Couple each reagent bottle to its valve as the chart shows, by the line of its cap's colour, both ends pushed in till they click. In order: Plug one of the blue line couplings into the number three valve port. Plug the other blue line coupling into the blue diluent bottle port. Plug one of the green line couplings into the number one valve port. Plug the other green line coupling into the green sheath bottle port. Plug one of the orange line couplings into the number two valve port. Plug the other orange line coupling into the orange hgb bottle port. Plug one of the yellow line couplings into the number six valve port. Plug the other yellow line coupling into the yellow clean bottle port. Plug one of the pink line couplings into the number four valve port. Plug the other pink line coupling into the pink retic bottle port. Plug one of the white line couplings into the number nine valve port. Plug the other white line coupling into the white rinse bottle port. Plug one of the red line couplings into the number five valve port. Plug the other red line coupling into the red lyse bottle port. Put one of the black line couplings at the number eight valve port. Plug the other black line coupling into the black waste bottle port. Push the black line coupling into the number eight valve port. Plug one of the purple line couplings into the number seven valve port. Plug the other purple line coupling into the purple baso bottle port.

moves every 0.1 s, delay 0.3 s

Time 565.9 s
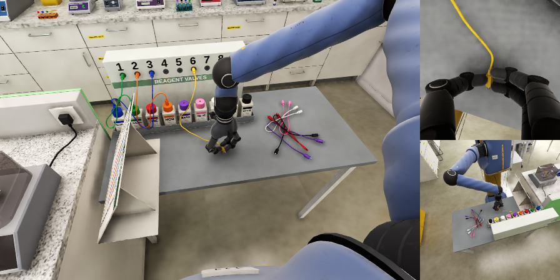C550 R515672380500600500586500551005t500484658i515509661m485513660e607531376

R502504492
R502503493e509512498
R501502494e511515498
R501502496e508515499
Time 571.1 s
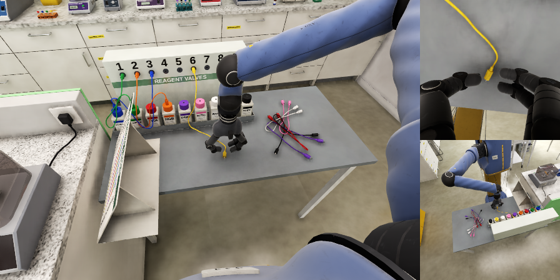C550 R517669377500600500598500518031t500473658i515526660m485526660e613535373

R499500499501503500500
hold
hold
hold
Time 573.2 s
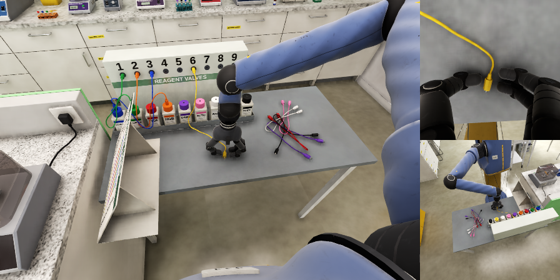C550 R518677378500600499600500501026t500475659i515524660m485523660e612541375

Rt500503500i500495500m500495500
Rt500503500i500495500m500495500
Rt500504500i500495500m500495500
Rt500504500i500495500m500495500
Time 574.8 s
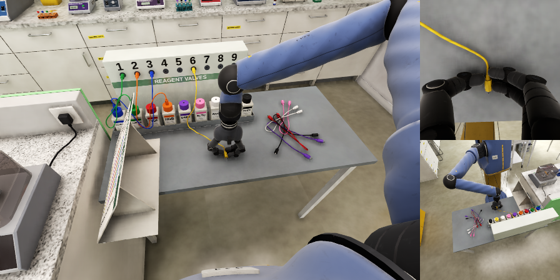C550 R518677378500600499600500503007t500481659i515506660m485514660e613541374

R499489498
R499488499
R500489499i500493497
R500492499
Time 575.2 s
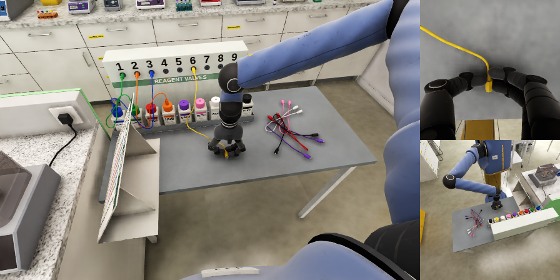C550 R519675377500600499600500503005t500483658i515506660m485514660e614540374

R499494500
hold
hold
hold
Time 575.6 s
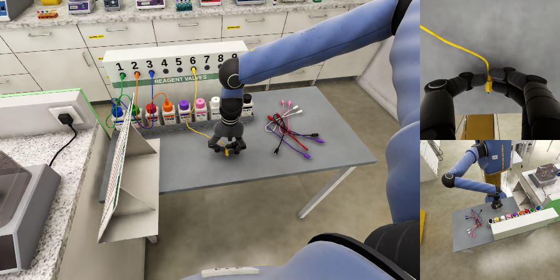C550 R519672377500600499600500503005t500483658i515506660m485514661e614538373

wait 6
R499496498
R499492499
R500487500502500500500
R502483502505501500500
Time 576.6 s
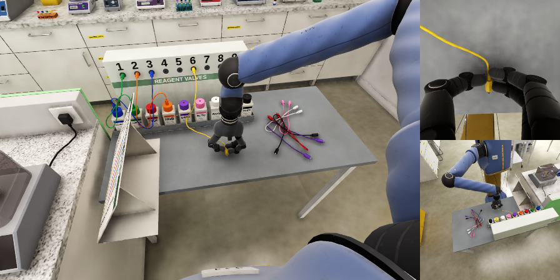C550 R519671377500600499600500503005t500483658i515506660m485514661e614537373

R506480508511501499500
R510479514517501499500t500510495e508486494
R512480520523501500500t500511495i500492495m500489495e510488493
R513479526529501500500t500512494i500491495e510492494
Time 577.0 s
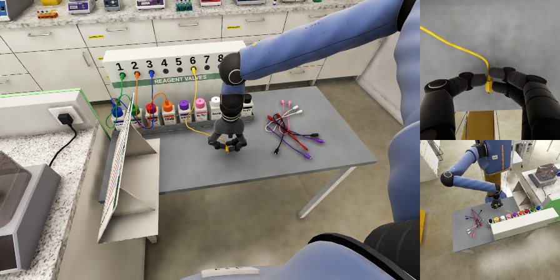C550 R519666378500600503600500503005t500483658i515506660m485514661e616535372

R513476528531501501500t500512493i500490494m500488494e506498496
R510471529532499502500t500512493m500488494e508500496
R506467529532498504500i500491495e508502496
R503466528530498505500
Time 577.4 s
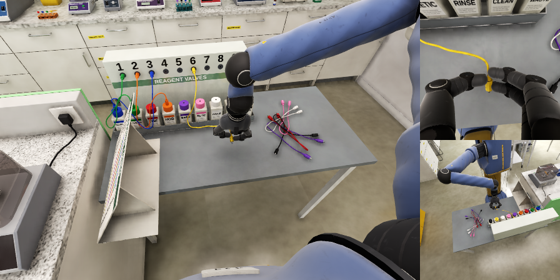C550 R525658389501593536600499501002t500484658i515505660m485513661e619529370

R501469526527498504500
R500473524524499503500
R498475523522499503500e517505492
R497477521520500502500e498480498
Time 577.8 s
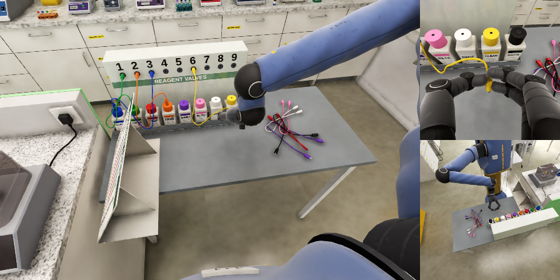C550 R528643403495568573600503503002t500484658i515504659m485513661e623529367

R498478519519502502500e469466510
R495480519519502501500t500511494m500489495e460477517
R492485523520502500500t500512493m500488494e465506519
R493491526521502501500i500491495e473530519
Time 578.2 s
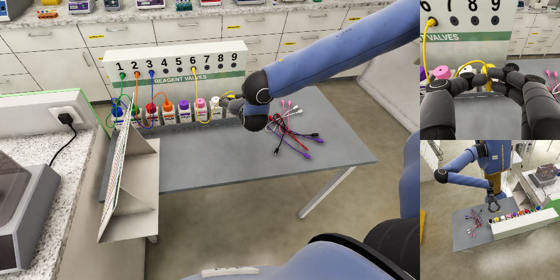C550 R528631417493538592600506506002t500484658i515504660m485513661e622526367

R496501521518502500500t500513493e480537516
R497507514514502500500e484535511
R498507508509501500500e489527508
R497506503506500500500e491518507
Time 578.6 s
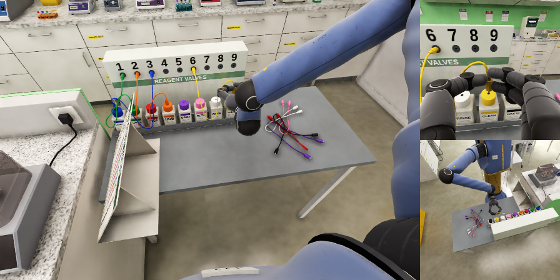C550 R528625427495514599600505504002t500484659i515504660m485513661e614530372

Rt500512493i500492495m500488494e493508504
Rt500510494i500493496m500489495
Rt500509495m500490495
hold
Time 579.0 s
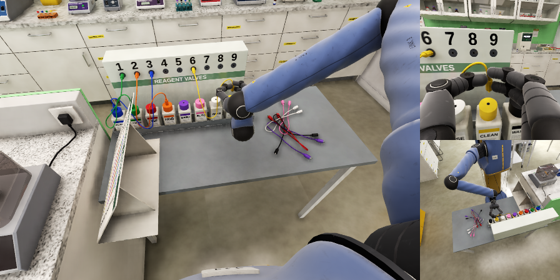C550 R527628431497499600600504503002t500484659i515504660m485513661e611543375

R499499499
R499500499499500500500
R499501499497500500500
R500502498495500500500
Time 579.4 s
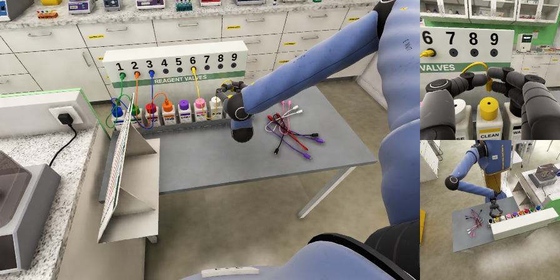C550 R527628432497499600600504503002t500484659i515504660m485513661e611544375

R500503498493500500500
R499503499494500501500
R499502499496500501500t500510495m500489495
Rm500490495
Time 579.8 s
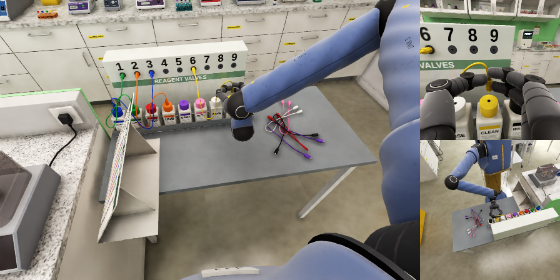C550 R527630431497504600600505503002t500484659i515504660m485513661e611542375

hold
hold
hold
hold
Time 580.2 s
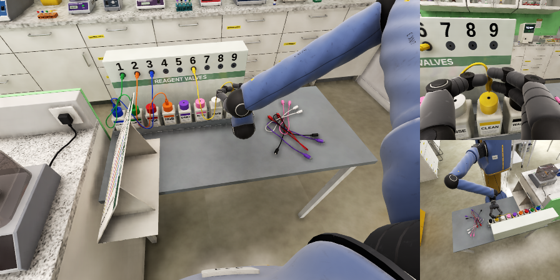C550 R527631432496509600600506503002t500484659i515504660m485513661e610539375

R498498497
hold
hold
R498498498
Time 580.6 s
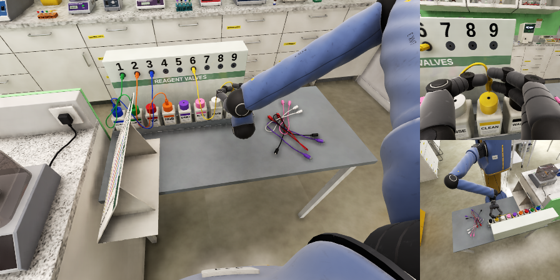C550 R527631432497509600600506503002t500484659i515504660m485513661e610540375

hold
R499499498t500511493i500492495m500489494
R499501497t500513492i500490494m500487493
R498503495499500500500t500514492m500486493
R498504495
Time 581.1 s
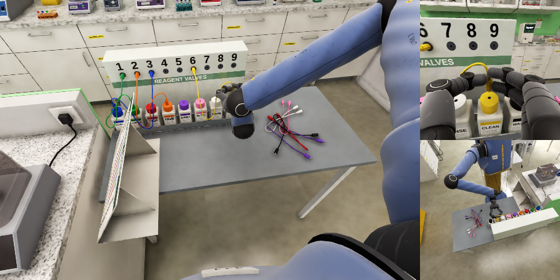C550 R527631432497509600600506503002t500484659i515504660m485513661e610540375

R499504495
R499504497
R499503499
R498501500
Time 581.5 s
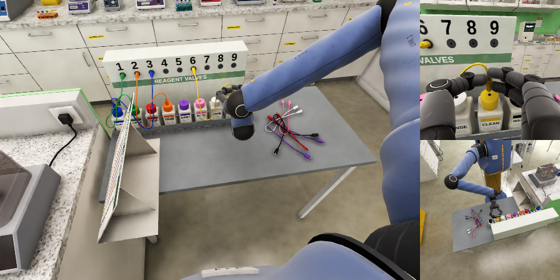C550 R527633431497510599600506503001t500484659i515503660m485513662e611541375

R498500500
R499501500t500515490i500489493m500485491
R499501501t500517489i500488492m500483490
R498501502t500518488i500487491m500482490
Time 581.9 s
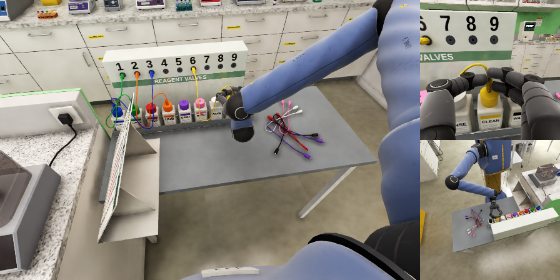C550 R527635431496510599600506503001t500485659i515503660m485513662e609542376

Rt500519488i500486491m500482490
R499501500
Ri500487491
R499502498
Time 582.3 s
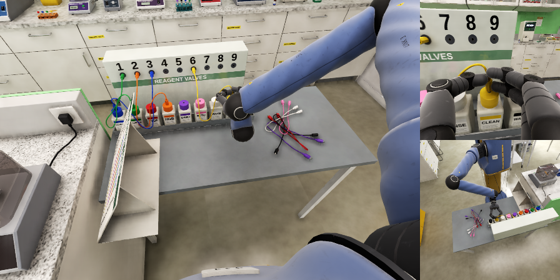C550 R527635432496510599600506503000t500485659i515502660m485513661e608541377

R499503497
R499504497
R499504497
R499505497
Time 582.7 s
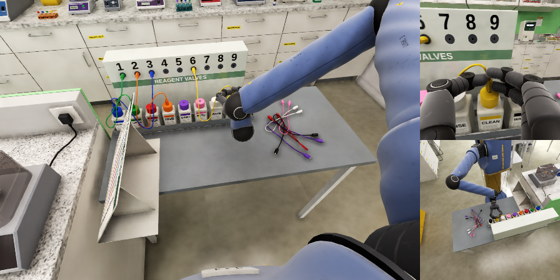C550 R527636432497510599600506503000t500485659i515502660m485513661e608542377

R499506498
R499506498
R499505499
R499505499
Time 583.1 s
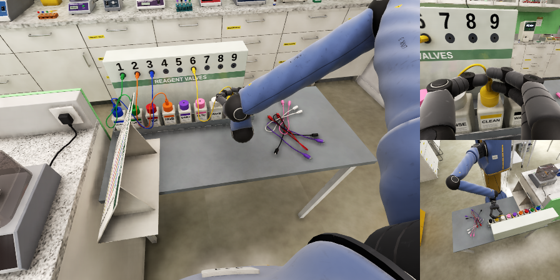C550 R527636431497510599600506503000t500485659i515502660m485513662e607543377

R499507499
R498508498500500496500
R498509498500500492500
R498510498500500494500
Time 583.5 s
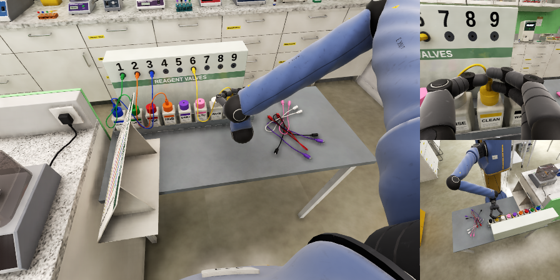C550 R527637432496510599600506503000t500485659i515502660m485513662e607543378

R499509498500500497500
R499507499
R499504499
R499503499
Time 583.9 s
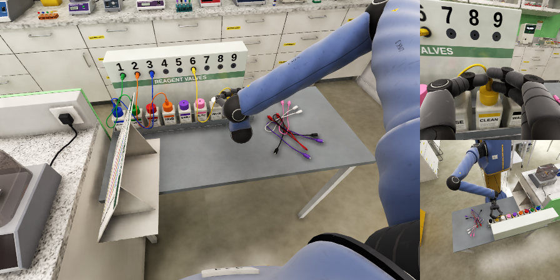C550 R526637432497510599600500503000t500485659i515502660m485513662e607545378

R499502499
hold
R499502499
hold
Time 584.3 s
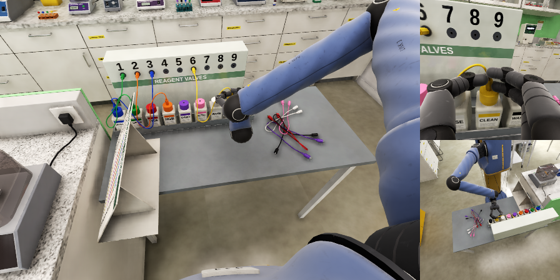C550 R526637432497510599600499503000t500485659i515502660m485513662e608544377

hold
Rt500517488i500489492m500483490
Rt500507493i500500496m500493494
Rt500495498i500514499m500505497
Rt500490501i500514500m500510499
Rt500489502i500520501m500511500
Rt500491501i500514501
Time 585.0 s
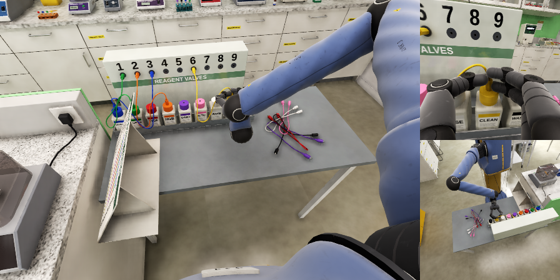C550 R526637432497510599600499503001t500485659i515503660m485513661e608544377

Rt500497500i500508501m500505501
Rt500500499i500502500
Ri500499500m500501500
Ri500499500m500499500
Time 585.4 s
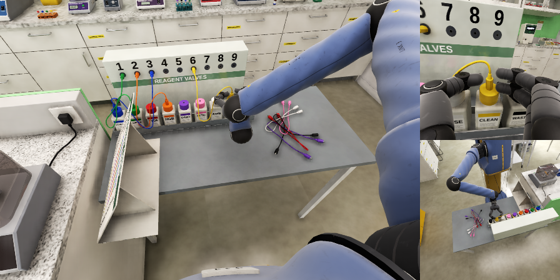C550 R526638431497510599600498503025t500475659i515522660m485523660e608545376

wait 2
R499498497m500499500
R499497495
R499497492
R499496487
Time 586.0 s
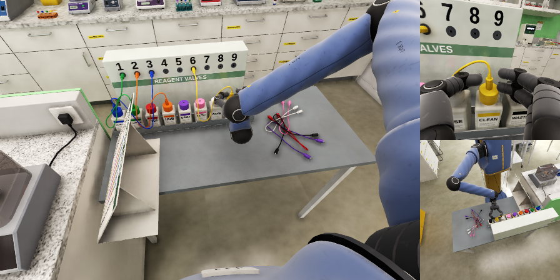C550 R526638431497510599600498503027t500475658i515524660m485524660e608545377

R500492484499500500500
R500485483496499500500
R500479485493499500500
R499477489490500500500
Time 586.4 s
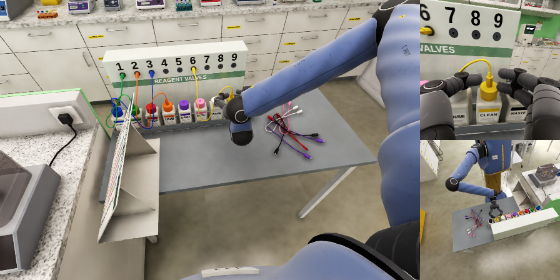C550 R527637428497511599600498503026t500475658i515524660m485524660e612548375

R500477491489501500500e542499476
R500482493491500500500e536505478
R498491495495499501500e515501490
R493495496497499502500e501495500
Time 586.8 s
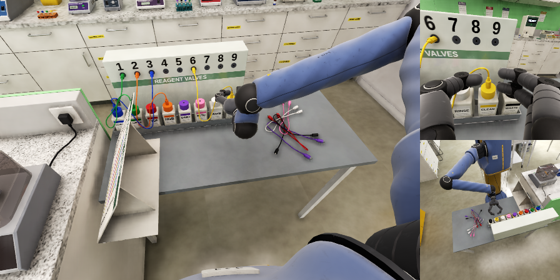C550 R527628423498523597600499503026t500475658i515524660m485524660e625547368

R493496497e500497500
R496496496498500501500e503498498
R498495497498500501500e505500496
R499494497498500501500e505501496
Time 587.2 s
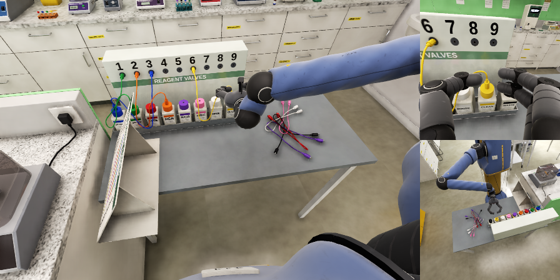C550 R528626423498530595600501502026t500475658i515524660m485524660e638554359

R492495497498499501500e502514497
R488496496498499502500e501526496
R490496496e501532493
R495494497499501501500e505531493
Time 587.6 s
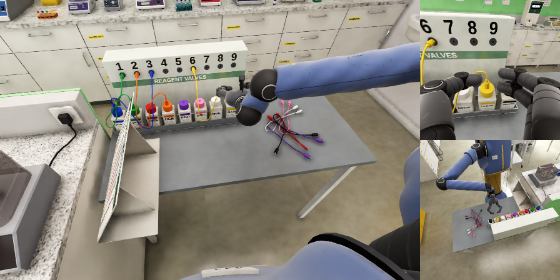C550 R528625423497533594600502502026t500475658i515524660m485524660e642558357

R500494497498501501500e504530490
R504494497498501501500e504528488
R505494498499501500500e503523489
R503495499499501500500e499508497
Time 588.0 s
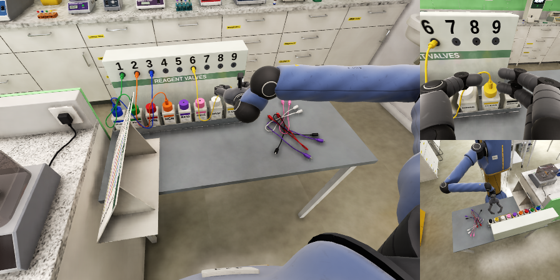C550 R526625423496536593600505502026t500475658i515524660m485524660e644574353

R498496498499501501500e497495506
R497496498498501501500e494492508
R499496498e494493508
R501496498498501500500e495492507
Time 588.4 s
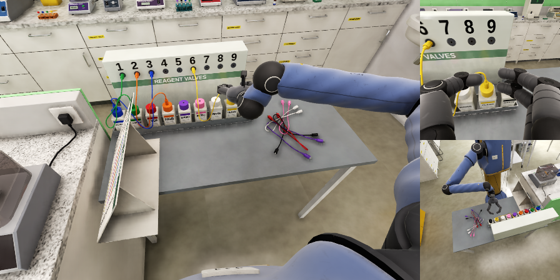C550 R529625424496539592600506501026t500475658i515524660m485524660e645584349

R502496499497502501500e495493507
R506499504493503504500e509495495
R512505512488504509500e526489480
R516507516484504513500e532486474
